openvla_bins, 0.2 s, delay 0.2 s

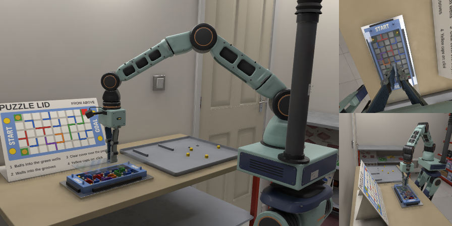R -212 162 1198, -3 98 18, -66 -15 73, 7. Base. Camera 459, 3 -99 -17

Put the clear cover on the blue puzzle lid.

127 132 126 128 128 128 0 128 128 128
